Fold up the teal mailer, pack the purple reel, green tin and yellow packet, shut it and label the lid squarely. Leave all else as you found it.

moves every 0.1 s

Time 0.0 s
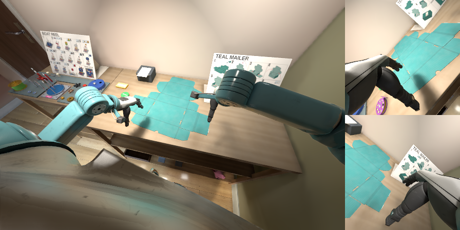C554 R541593327500600500540500592096t515488623i521606624m504606625e596554270 L452614334499600500460500409096t515512623i521394624m504394625e391590267

hold
hold
R498501499499501503500
R494504498498502507500e501502499
R490506498497503511500e502502498
R486507496495504516500e503503497
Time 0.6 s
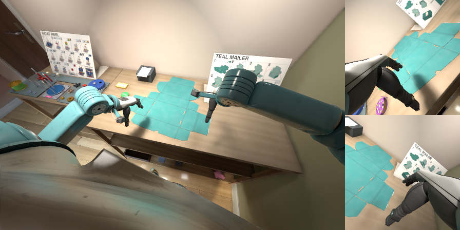C554 R538595326491600498542506590096t515488623i521606624m504606625e596554270 L452614334499600500460500409096t515512623i521394624m504394625e391590267

R482506495493506521500e504505495
R478505494491508525500e505506494
R475502494490511529500e506507493
R472498493488514534500e507508492
R471490495485517538500e508509491
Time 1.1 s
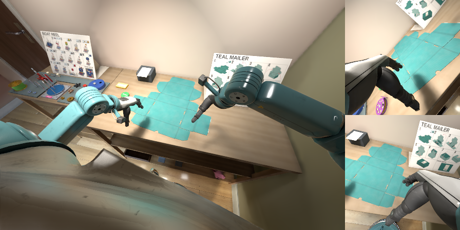C554 R524596323444582488545542579096t515488623i521606624m504606625e599558267 L452614334499600500460500409096t515512623i521394624m504394625e391590266

R471482498482521542500e508509490
R474473502479524545500e508510489
R481464508476527547500e509510488
R490456515472529550500e509511487
R502451524469531553500e509511485
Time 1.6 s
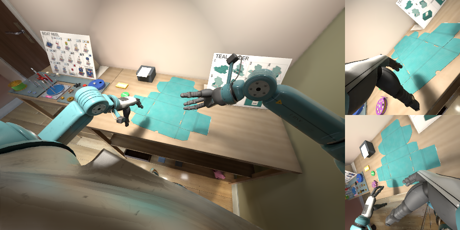C554 R511577326401510507512593534096t515488623i521606624m504606625e604562261 L452614334499600500460500409096t515512623i521394624m504394625e391590267

R517448532467532555500e509511484
R534450538464532556500e509511484
R550455543462532558500e509511484
R564461544463531560500e508511484
R573468541466529561500e507510485
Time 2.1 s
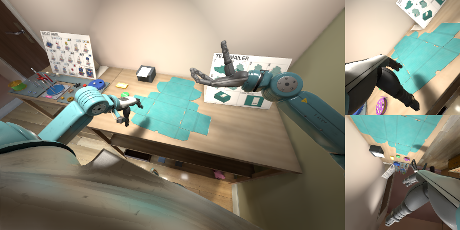C554 R529552347443453567432573494096t515488623i521606624m504606625e608568253 L452614334499600500460500409096t515512623i521394624m504394625e391590266

R576474535470526560500e505509487
R574480528474524557500e502508490
R570489521477522554500e501507492
R564500514478520552500e500507493
R557513509477518549500e500507495
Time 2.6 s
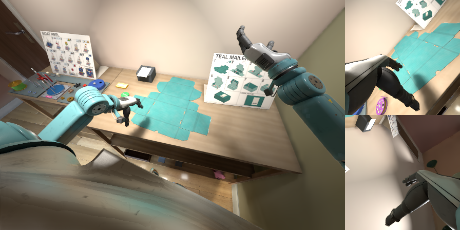C554 R574543364528488595408470524096t515488623i521606624m504606625e610571248 L452614334499600500460500409096t515512623i521394624m504394625e391590267

R548522504476517545500e500506495
R538528498476514542500e500505496
R528533493477512539500e499505495
R520535489477510536500e499505495
R512534486478508533500e500504496
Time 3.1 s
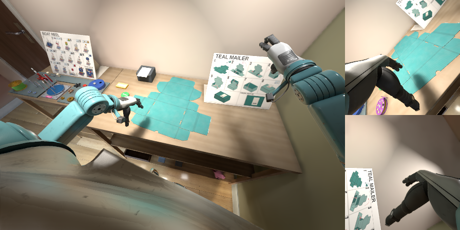C554 R593559363537548579453436561096t515488623i521606624m504606625e610574245 L452614334499600500460500409096t515512623i521394624m504394625e391590267

R504532484479506529500e501503497
R500527484480505524500e500502498
R497523483483504521500e500502498
R494519484485502518500e500502497
R494515486488501514500
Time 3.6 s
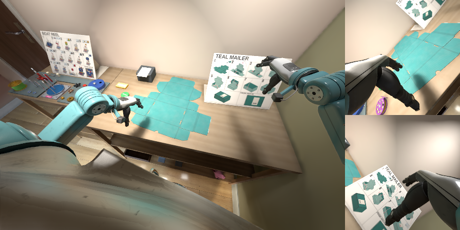C554 R593576352508586550490450586096t515488623i521606624m504606625e610575243 L452614334499600500460500409096t515512623i521394624m504394625e391590267

R495510489490501510500
R497507492493501507500
R498503496496500504500
R499502498
hold
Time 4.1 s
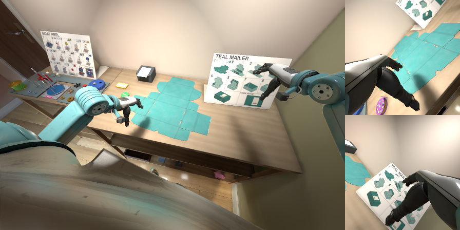C554 R590580348498591540496459591096t515488623i521606624m504606625e611575243 L452614334499600500460500409096t515512623i521394624m504394625e391590267

R500500500
hold
L501498503500501499500t500498501i500502501m500503500
L507487515501505494500t500492501i500508501m500508500
L512475529503509489500t500489501i500511501m500512500
L515468536503510486500t500488500i500513500m500512500
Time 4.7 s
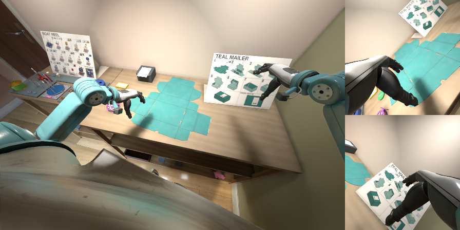C554 R590580348499591541496459591096t515488623i521606624m504606625e611575243 L456607342510599502452507413084t515503624i521404626m504403625e391589272

L516467538503511485500t500488500i500511500m500512500
L516468537503511485500t500488500i500511500m500512500
L515470535503510485500t500486500i500512500m500512500
L509481522502506490500t500487500i500511500m500512500
L503493508t500489500i500512500m500512500
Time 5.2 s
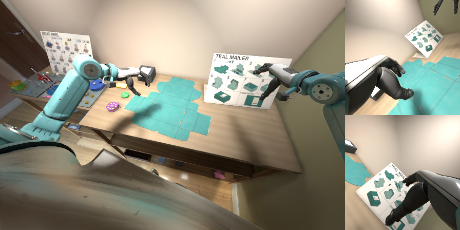C554 R590580348499591541496459591096t515488623i521606624m504606625e611575243 L464593358532595503442522421046t515484624i521422626m504422625e394585287

Lt500491500i500511500m500512500
L500500499501500500500t500492500i500506500m500505500
Lt500498500i500504500m500504500
Lt500497500
Lt500498499i500504499m500503499 B499501501
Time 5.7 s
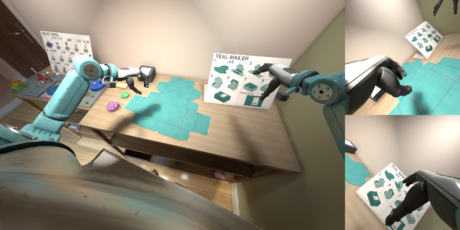C554 R590580348498591541496459591096t515488623i521606624m504606625e611575243 L464593357532595503442522422029t515476624i521432626m504431625e394585287

Lt500499500i500501500m500501500 B494507507
Lt500499500i500499500 B484518519
B475529529
Li500499500 B471534534
B473531531
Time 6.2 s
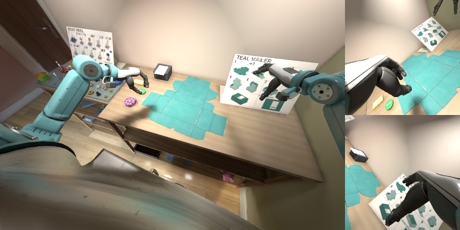C554 R591579348499591541496459591096t515488623i521606624m504606625e614575242 L464593358532595503442523422028t515474624i521432625m504432625e398585289

B481521522
B492509510
hold
hold
hold
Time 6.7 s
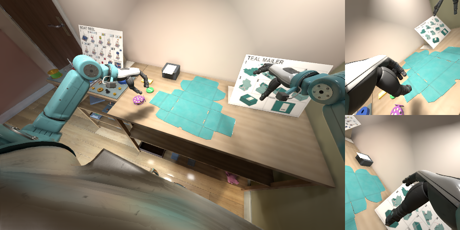C554 R590580348499591541496459591096t515488623i521606624m504606625e610575243 L464593357532595503442522422028t515474624i521432625m504432625e393586287

hold
hold
hold
hold
R500504500e499505501 L500504500e498501500
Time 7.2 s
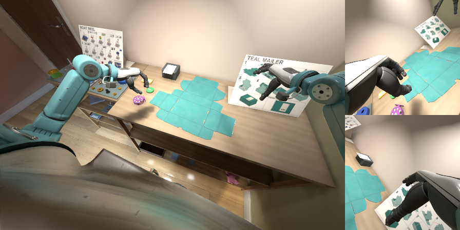C554 R591580348499591541496459591096t515488623i521606624m504606625e611575243 L464593358532595504442523422028t515474624i521432625m504432625e394585287

R500510500e499512502 L500510500e496504501
R500517501e499520502 L500517500e494510501
R500522501e500525503 L500522501e495514501
R500527500e500528502 L500526501e496517500
R500527500e500528501 L500527500500500500500e497519499
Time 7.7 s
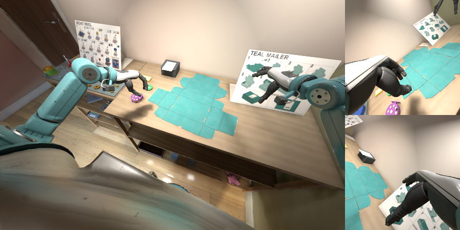C554 R589582345499591540496460591096t515488623i521606624m504606625e609577240 L462595355532595503442522422028t515474624i521432625m504432625e390582284

R501524500e500526502 L500524500e497518500
R500522500499500500500e501525503 L500521500e497517501
R500522500e502524503 L500521500e498518501
R500520501e502524503 L500520500499500500500e498519502
R500519501e503524503 L500519500e498518502
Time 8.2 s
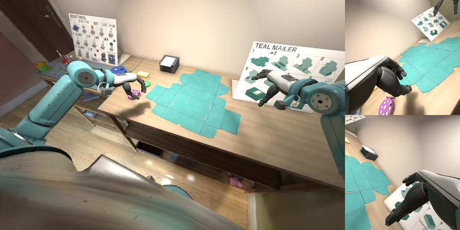C554 R588582342498592540496460592096t515488623i521606624m504606625e608579238 L461595351532595503442522421028t515474624i521432625m504432625e387580280

R500520500e503525503 L500520500e498519501
R501522500e503526502 L500522500e499520500
R500522500e502526502 L500523500e499520499
R500520500e502525502 L500521500e499519500
R500519500e503524502 L500519500e499519500
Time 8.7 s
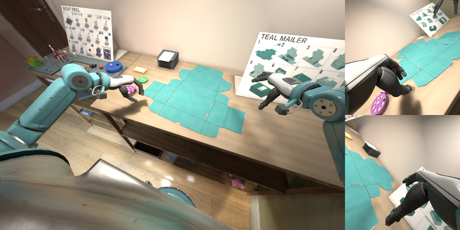C554 R586582337499592540496460592096t515488623i521606624m504606625e607580235 L459595346532595503442522421028t515474624i521432625m504432625e384579276

R500519500e503524502 L500519500e499519500
R499518499e503524503 L500518500e499518500
R499513499501500500500e504522505 L500514499501500500500e498517501
R500506499e503515504 L499507499e498511501
hold
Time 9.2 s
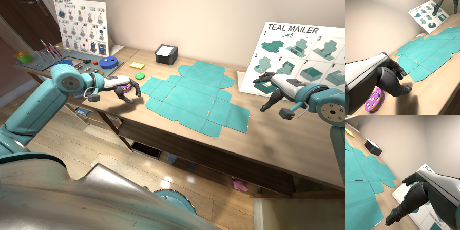C554 R584578332499591541496459591096t515488623i521606624m504606625e607582232 L457592342532595504442522422028t515474624i521432625m504432625e382578271

hold
hold
hold
hold
R496510518 L509502520500501498500
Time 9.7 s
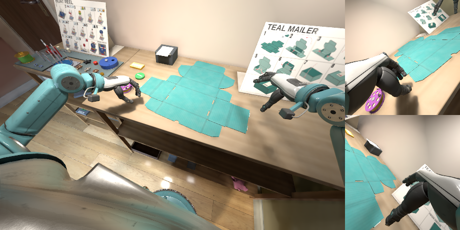C554 R584579333499591541496459591096t515488623i521606624m504606625e607582233 L457592343532595503442523422028t515474624i521432625m504432625e382578272

R492519535 L518504539501503496500
R491524545 L521505549501504495500
R492522544 L521504549501504495500e524503540
R496522542 L522503548501503495500e532510538
R500522540 L523505548502503495500
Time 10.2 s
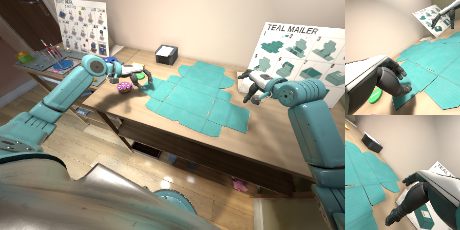C554 R580591355498592540496460592096t515488623i521606624m504606625e597583247 L468594368540592502439528426028t515474624i521432625m504432625e392578292

R502515526 L522505549502503495500
L522504549501504495500
L522504548501504495500
L523505548502503495500
R500501500 L522505547502503495500
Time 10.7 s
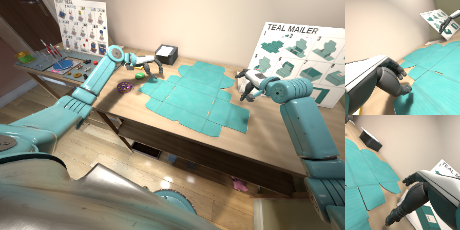C554 R580593360499591541496459591096t515488623i521606624m504606625e594582250 L480597393548588501437535430028t515474624i521432625m504432625e414579310

L521504543502503496500
L515502529501502497500
hold
L501501502501500500500
hold
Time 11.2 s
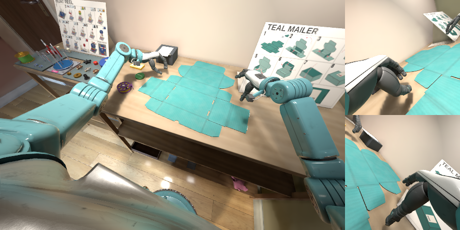C554 R580593360499591541496459591096t515488623i521606624m504606625e594582250 L484597403551586500437538433028t515474624i521432625m504432625e428573319

hold
hold
hold
R499508499 L500508498
R499516497 L499516497
R499517497 L499517497
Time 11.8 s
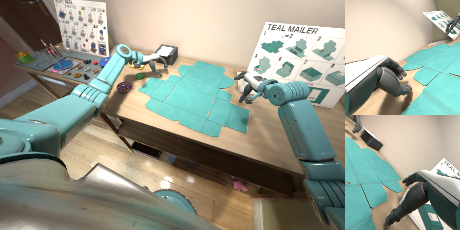C554 R580597359498591541496459591096t515488623i521606624m504606625e594583249 L484601402551586500437538433028t515474624i521432625m504432625e428574318

R499512498 L499512498
R499507499 L499507499
Lt499501500
Lt499503501
Lt498504501
L501504499
